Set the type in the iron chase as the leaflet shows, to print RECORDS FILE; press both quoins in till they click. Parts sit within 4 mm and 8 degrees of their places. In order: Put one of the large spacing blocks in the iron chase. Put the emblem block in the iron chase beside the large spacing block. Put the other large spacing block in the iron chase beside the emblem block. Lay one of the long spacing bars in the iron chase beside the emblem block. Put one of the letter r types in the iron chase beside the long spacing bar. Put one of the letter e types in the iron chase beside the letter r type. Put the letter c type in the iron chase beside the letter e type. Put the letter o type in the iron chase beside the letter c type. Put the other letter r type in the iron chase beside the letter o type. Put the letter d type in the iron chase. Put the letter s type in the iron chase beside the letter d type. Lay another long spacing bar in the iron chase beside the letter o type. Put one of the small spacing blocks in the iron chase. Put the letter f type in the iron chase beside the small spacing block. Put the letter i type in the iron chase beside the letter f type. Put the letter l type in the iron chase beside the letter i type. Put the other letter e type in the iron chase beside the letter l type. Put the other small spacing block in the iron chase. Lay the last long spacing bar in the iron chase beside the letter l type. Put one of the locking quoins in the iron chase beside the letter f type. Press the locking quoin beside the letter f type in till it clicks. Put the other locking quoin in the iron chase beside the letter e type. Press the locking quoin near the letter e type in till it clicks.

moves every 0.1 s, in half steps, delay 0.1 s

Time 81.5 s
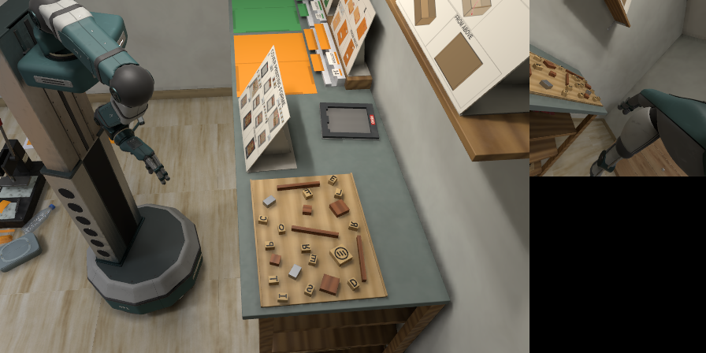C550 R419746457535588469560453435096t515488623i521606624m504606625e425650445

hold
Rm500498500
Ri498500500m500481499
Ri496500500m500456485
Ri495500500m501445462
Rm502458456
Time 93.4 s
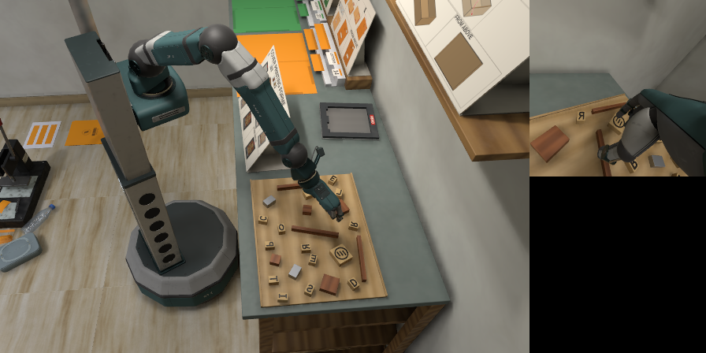C550 R556758434520597515561500420041t515508624i515585625m506544574e475644481

B513501528
R499500497 B508501518
B503501508
R499500497
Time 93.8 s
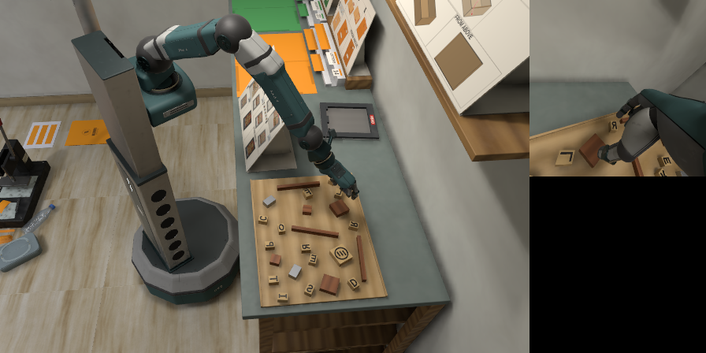C550 R568758451518597517567500426041t515508624i515585625m506544574e483644491

hold
hold
hold
R489544496512522485500 B500500500
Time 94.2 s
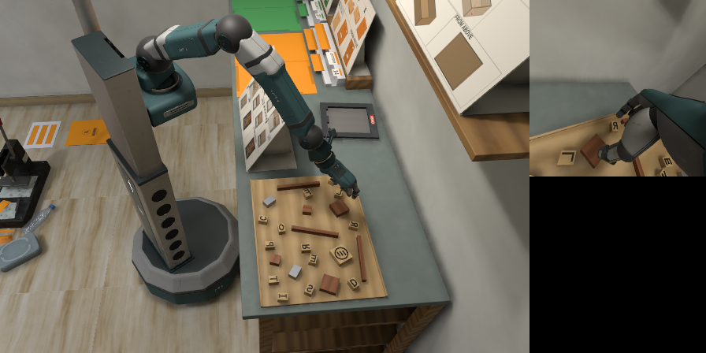C550 R568758451518597517567500426041t515508624i515585625m506544574e483644491

R479584493521542471500
R480594495519538471500
R486580497512524479500
R491548497506512489500
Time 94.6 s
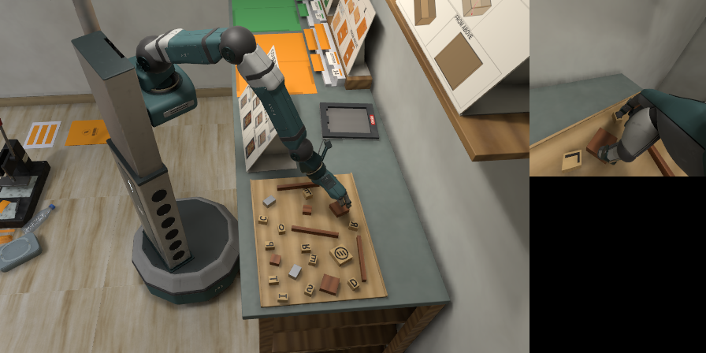C550 R566772451537591521550500414041t515508624i515585625m506544574e486653488

hold
hold
hold
hold
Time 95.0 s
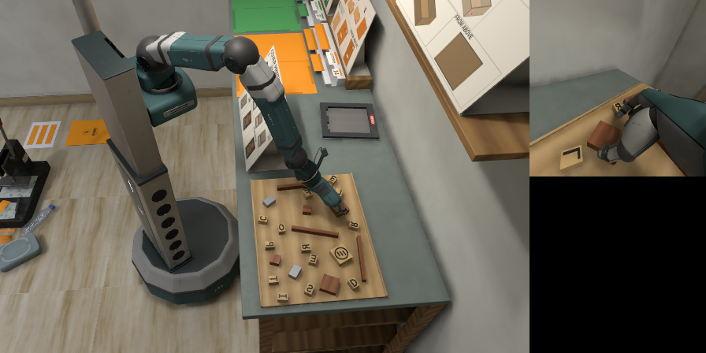C550 R565777450542588522546500411041t515508624i515585625m506544574e487658487

R505516504501500498500
R510530508
R512534508501500498500
R511528506501500498500
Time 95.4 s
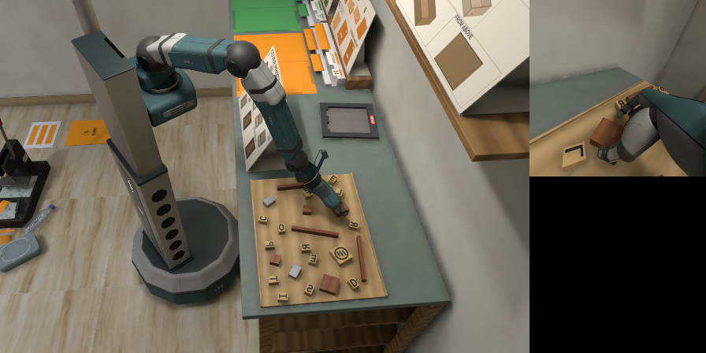C550 R566782451543588522546500411041t515508624i515585625m506544574e488661487

R506516502
hold
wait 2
Rt500507500i500494500
hold
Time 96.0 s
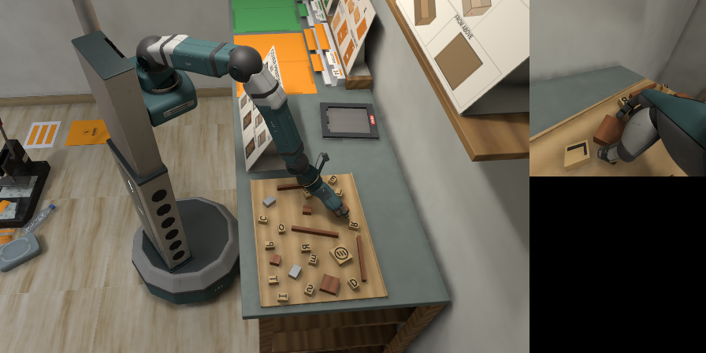C550 R567784452543587522546500411041t515508624i515585625m506544574e489665487

hold
Rt500504500i500495500
Ri500495500
Rt500503500i500495500
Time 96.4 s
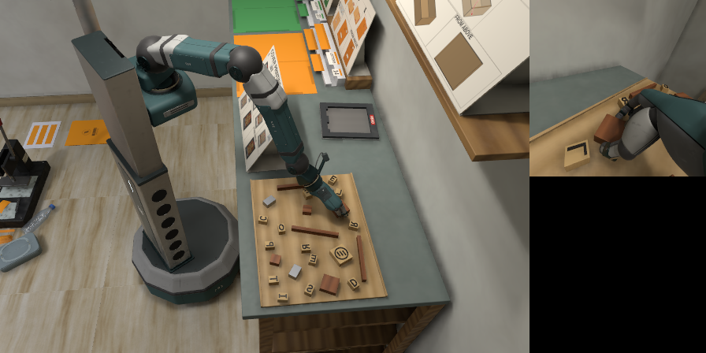C550 R567784452543587522546500411031t515515624i515578625m506544574e489665487

Rt500502500i500498500
Rt500504500i500496500m500500497
hold
Rt500506499i500494499m500500497
Rm500500497
Rm500500497
Rm500500497
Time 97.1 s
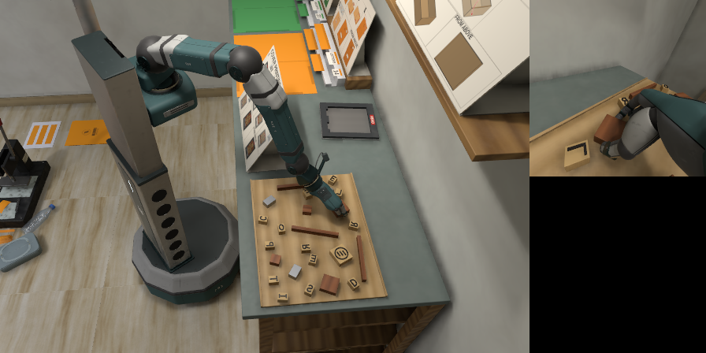C550 R567784452543587522546500411030t515516624i515577625m506544570e489665487

R499500502m500500497
R499502502
R502502501495492507500
R506500502486478521500
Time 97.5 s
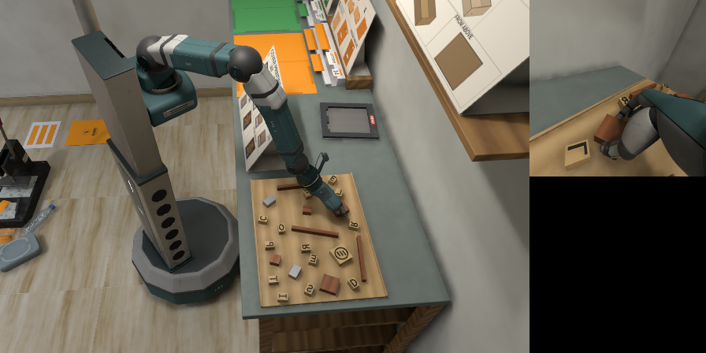C550 R567785452543588522546500411029t515516624i515577625m506544567e489665487

R508500503481466529500
R508500503479462531500
R506500502477458528500
R505500504477458524500
